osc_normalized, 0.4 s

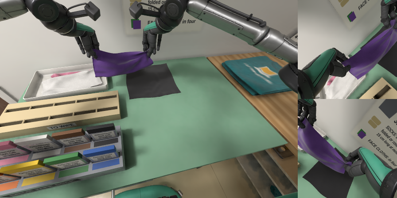R 620 -101 967, 3 6 -100, 98 21 4, 0, tips 15 44 122, 23 56 125, 4 55 124, -12 51 122, -27 53 109. L 623 109 966, 3 -5 -100, -98 20 -4, 0, tips 16 -46 122, 20 -59 125, 3 -57 125, -13 -52 122, -27 -54 109. Base. Head -10 38. Camera 174 -15 1217, 63 -14 -77, -17 -98 4

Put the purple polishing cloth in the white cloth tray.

[0.000, 0.000, 0.000, 0.000, 0.000, 0.000, 1.00, 0.000, 0.000, 0.000, 0.000, 0.000, 0.000, 0.000, 0.000, 0.000, 0.000, 0.000, 0.000, 0.000, 0.000, 0.000, 0.000, 0.000, 0.000, 0.000, 0.000, 0.000, 1.00, 0.000, 0.000, 0.000, 0.000, 0.000, 0.000, 0.000, 0.000, 0.000, 0.000, 0.000, 0.000, 0.000, 0.000, 0.000, -0.056, 0.639, 0.110, 0.000, 0.000]
